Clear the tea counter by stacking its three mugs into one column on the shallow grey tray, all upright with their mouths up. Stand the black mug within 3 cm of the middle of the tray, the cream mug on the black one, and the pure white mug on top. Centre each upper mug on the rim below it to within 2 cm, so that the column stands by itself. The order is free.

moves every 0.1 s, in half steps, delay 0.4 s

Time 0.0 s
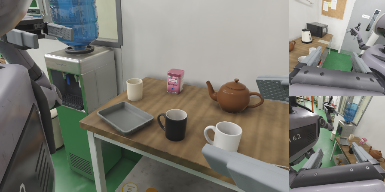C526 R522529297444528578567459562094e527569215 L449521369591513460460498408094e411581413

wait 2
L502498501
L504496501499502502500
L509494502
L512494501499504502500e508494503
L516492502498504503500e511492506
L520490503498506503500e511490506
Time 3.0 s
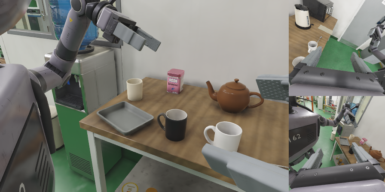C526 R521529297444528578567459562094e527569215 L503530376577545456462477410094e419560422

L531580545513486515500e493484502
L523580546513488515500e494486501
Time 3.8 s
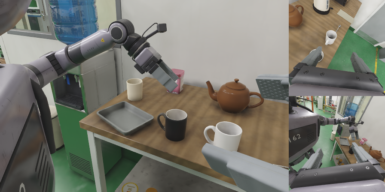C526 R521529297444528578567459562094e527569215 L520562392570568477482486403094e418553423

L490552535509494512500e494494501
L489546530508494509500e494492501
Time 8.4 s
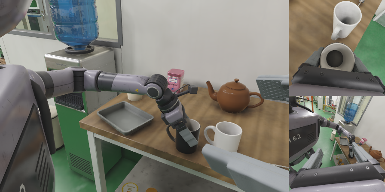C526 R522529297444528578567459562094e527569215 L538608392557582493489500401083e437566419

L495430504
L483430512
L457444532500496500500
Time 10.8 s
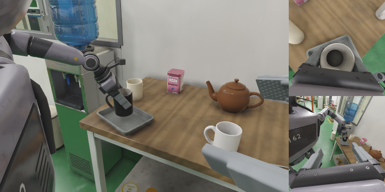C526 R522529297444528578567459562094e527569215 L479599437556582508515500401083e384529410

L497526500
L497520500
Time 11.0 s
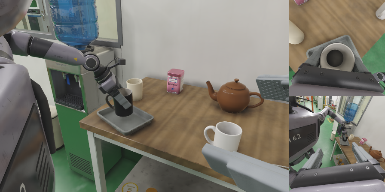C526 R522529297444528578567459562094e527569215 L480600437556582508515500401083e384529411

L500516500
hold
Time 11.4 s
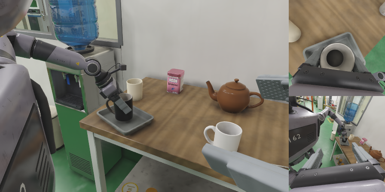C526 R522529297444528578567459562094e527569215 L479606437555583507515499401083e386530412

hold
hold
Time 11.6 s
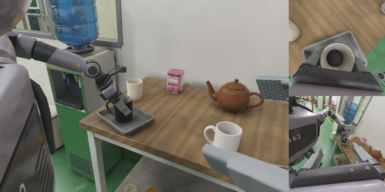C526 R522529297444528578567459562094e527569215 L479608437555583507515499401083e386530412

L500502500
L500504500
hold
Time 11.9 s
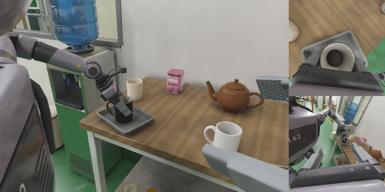C526 R522529297444528578567459562094e527569215 L479608437555583507515499401083e387530413

L497502500
hold
hold
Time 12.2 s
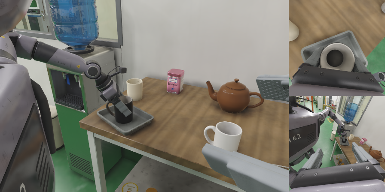C526 R522529297444528578567459562094e527569215 L479608437555583507515499401083e387530413

L500504500500500500511
hold
hold
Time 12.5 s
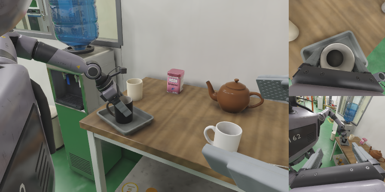C526 R522529297444528578567459562094e527569215 L479608437555583507515499401083e387530413

hold
L500502500
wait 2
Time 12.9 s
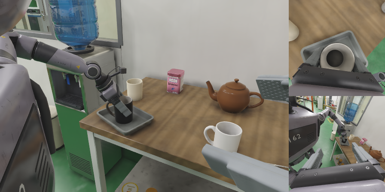C526 R521529297444528578567459562094e527569215 L479608437555583507515499401083e387530413

hold
L500476500
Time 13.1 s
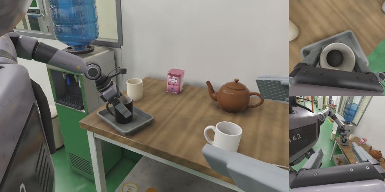C526 R522529297444528578567459562094e527569215 L479609437555583507515499401094e387531413

L500452500
L501426498
L500416503500498500500
L494422531501494498500e481498488
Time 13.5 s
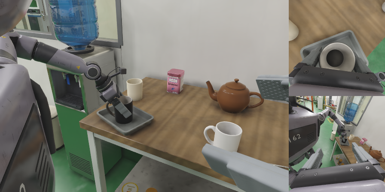C526 R522529297444528578567459562094e527569215 L479609437555583507515499401094e387531413

L486442563501490496500
L484462592502482491500
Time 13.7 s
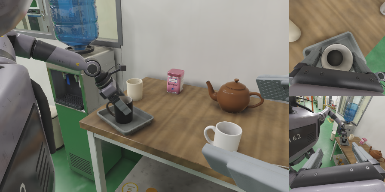C526 R522529297444528578567459562094e527569215 L479604437555583507515499401094e385529412

L482478608503476490500
L481490615505472491500
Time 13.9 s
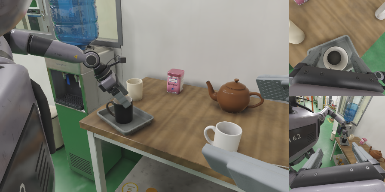C526 R522529297444528578567459562094e527569215 L479595437555583508515499401094e383528410

L482498618505472491500
L486508616505474491500
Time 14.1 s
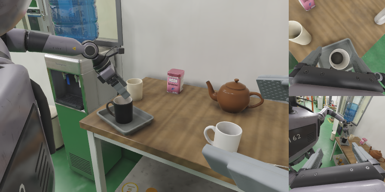C526 R521529297444528578567459562094e527569215 L478589443556582510519500402094e382528409

L492514605505478491500
L501520580
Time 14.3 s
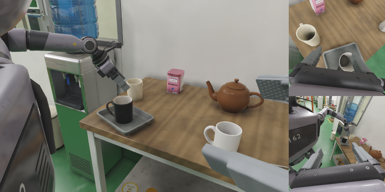C526 R522529297444528578567459562094e527569215 L476586454558580516527500404094e382529410

L507524553
L509518527
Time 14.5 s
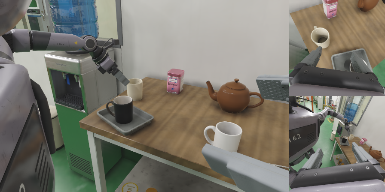C526 R522529297444528578567459562094e527569215 L474586467558578523537500407094e385531412

L506510512
L503504502
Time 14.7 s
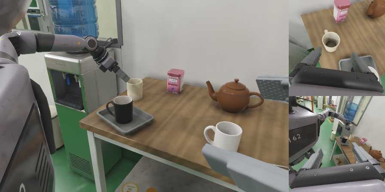C526 R522529297444528578567459562094e527569215 L473588478558576528544499410094e388534414

L500502500500498500500
hold
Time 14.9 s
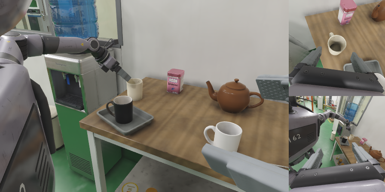C526 R522529297444528578567459562094e527569215 L474590484559576529545500411094e392537416

L500500500
L503502500
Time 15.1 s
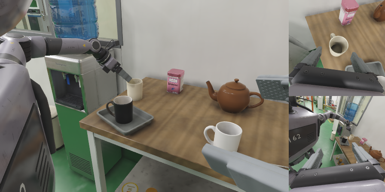C526 R522529297444528578567459562094e527569215 L475591485559576529545500411094e393538417

L516514502
L529528505
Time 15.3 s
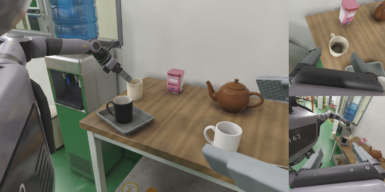C526 R522529297444528578567459562094e527569215 L475591485558576530546500411094e393538417

L541548512
L545558520
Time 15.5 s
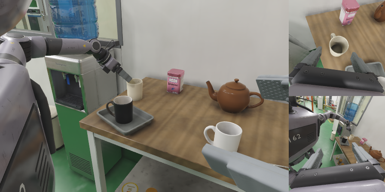C526 R522529297444528578567459562094e527569215 L475591485558576530546500411094e393537417

L541556522
L534544519
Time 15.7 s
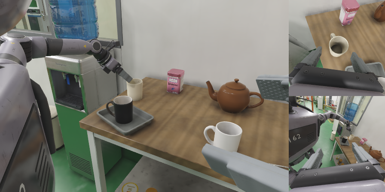C526 R521529297444528578567459562094e527569215 L476592486558576530546500411094e394538418

L523532513
L517524508
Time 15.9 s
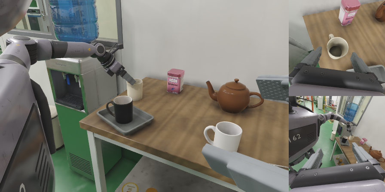C526 R522529297444528578567459562094e527569215 L480597487558576530546500411094e398541419

L509514505
hold
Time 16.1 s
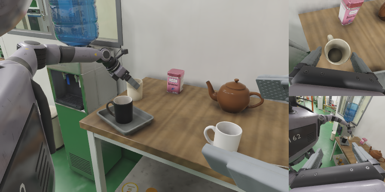C526 R522529297444528578567459562094e527569215 L485603489558576530546500411094e404545421

hold
L500498500500500500474
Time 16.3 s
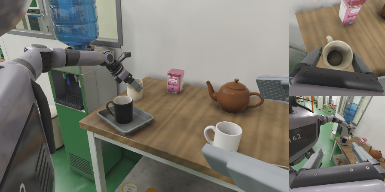C526 R522529297444528578567459562094e527569215 L488606490558576530546500411094e408548422

hold
L500500500
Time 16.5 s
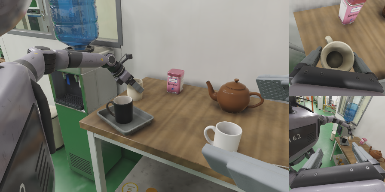C526 R522529297444528578567459562094e527569215 L489608491558576530545500411094e409549422

hold
hold
hold
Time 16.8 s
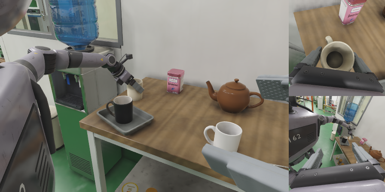C526 R522529297444528578567459562094e527569215 L489608491558576530546500411094e410549422

hold
hold
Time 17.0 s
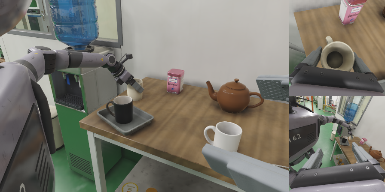C526 R522529297444528578567459562094e527569215 L489608491558575530546500411083e410549422

L500480500
L500456500
L500422497498496499500
L497408488500492500500
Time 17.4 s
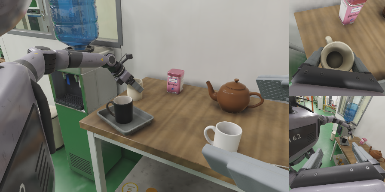C526 R522529297444528578567459562094e527569215 L489608491558575530546500411083e409549422

L494416475501482498500
L491436463501472498500
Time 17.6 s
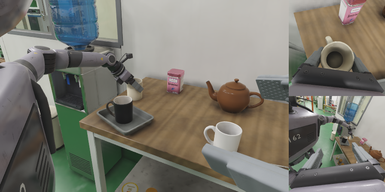C526 R522529297444528578567459562094e527569215 L489606491558576530545500411083e409549422

L490452457498466499500
L488462453498462499500
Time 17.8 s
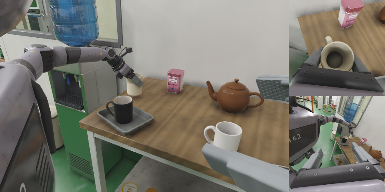C526 R522529297444528578567459562094e527569215 L489597490557576530547500412083e408547422

L488468450498462499500e473492492
L486474446498462499500
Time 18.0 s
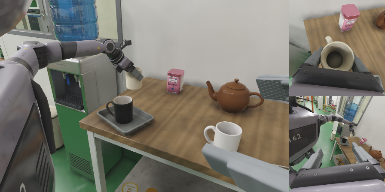C526 R522529297444528578567459562094e527569215 L488590488555576536554500416083e404544421

L487476449498462499500
L486480446498462499500
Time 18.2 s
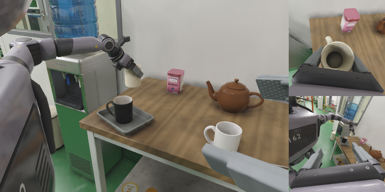C526 R522529297444528578567459562094e527569215 L487585483550576542565500424083e400541420

L485480445498462499500
L483482444499462502500
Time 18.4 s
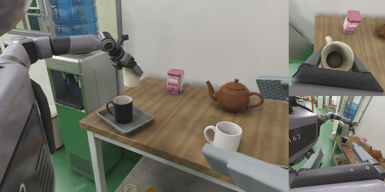C526 R522529297444528578567459562094e527569215 L485582478544575549574500433083e397540419

L484486442499462502500
L485488441497462500500
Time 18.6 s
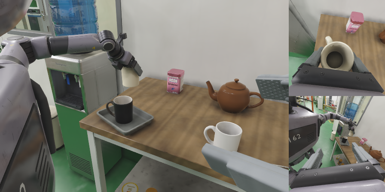C526 R522529297444528578567459562094e527569215 L484579472536575555583500444083e395540418

L485492441497462500500
L484492439497464500500
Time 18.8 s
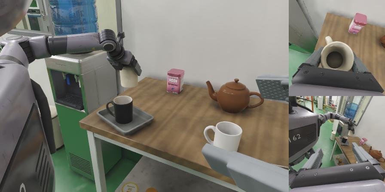C526 R522529297444528578567459562094e527569215 L482577467529575559590500456083e395539418

L483496431499468502500
L484500426499474502500
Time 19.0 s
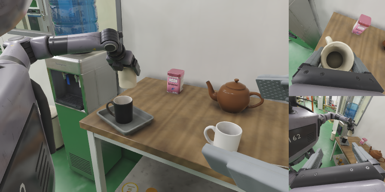C526 R522529297444528578567459562094e527569215 L480576460520575563595500469083e396540418

L488508437499484502500
L494514459
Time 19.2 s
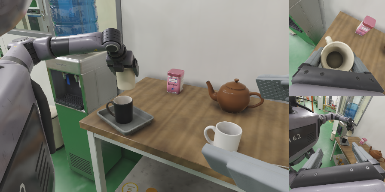C526 R521529297444528578567459562094e527569215 L479574454512575565598500482083e399541419

L498516480
L499512492
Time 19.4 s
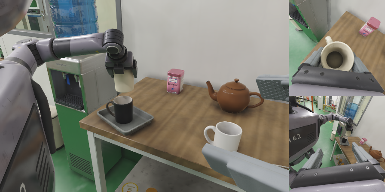C526 R522529297444528578567459562094e527569215 L477574447505575566600500493083e402542420

hold
hold
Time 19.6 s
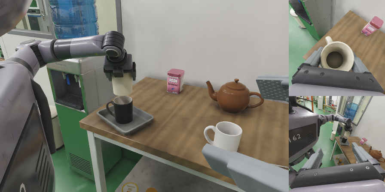C526 R522529297444528578567459562094e527569215 L475574441502575566600500498083e404543421

hold
L499514504503500500500
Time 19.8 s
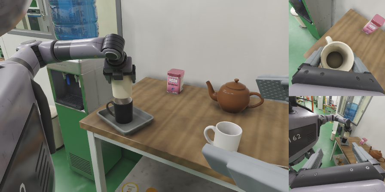C526 R522529297444528578567459562094e527569215 L475576440501575566600500498083e404544421

L498528506504500498500
L498532503
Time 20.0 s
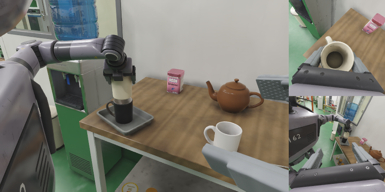C526 R522529297444528578567459562094e527569215 L475577440501575566600500498083e404544421

L499524502
L500520500502500501500
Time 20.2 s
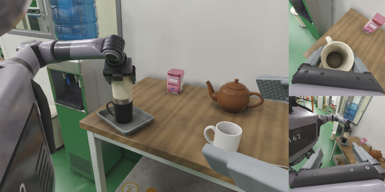C526 R522529297444528578567459562094e527569215 L475577440501575566600500498083e404544421

L500516500
L500516497
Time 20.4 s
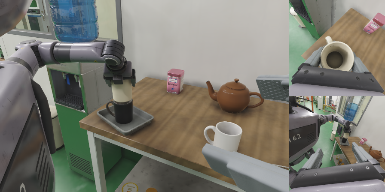C526 R522529297444528578567459562094e527569215 L475581441502574567600499498083e404543421

hold
hold
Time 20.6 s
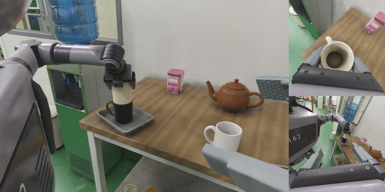C526 R522529297444528578567459562094e527569215 L475583441502574567600499498083e403543421

L500518497496502502511
hold
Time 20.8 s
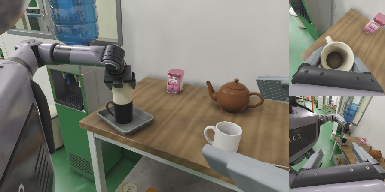C526 R521528296444528578567459562094e527569215 L475583441502573568600499498083e403543421

hold
hold
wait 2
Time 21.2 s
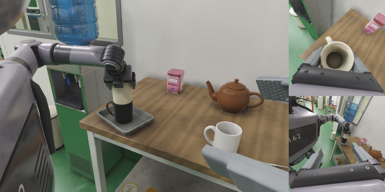C526 R521529296444528578567459562094e527569215 L475583441502573568600499498083e403543421

hold
hold
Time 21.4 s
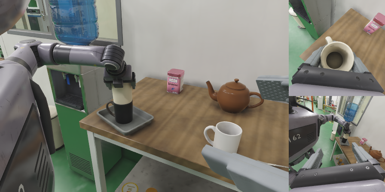C526 R521529296444528578567459562094e527569215 L475583441502573568600499498085e403543421

L500478500
L500452500
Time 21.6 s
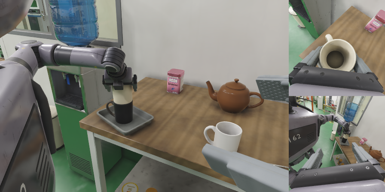C526 R522529297444528578567459562094e527569215 L475585441502574567600500497094e403543421

L501424498
L502416497
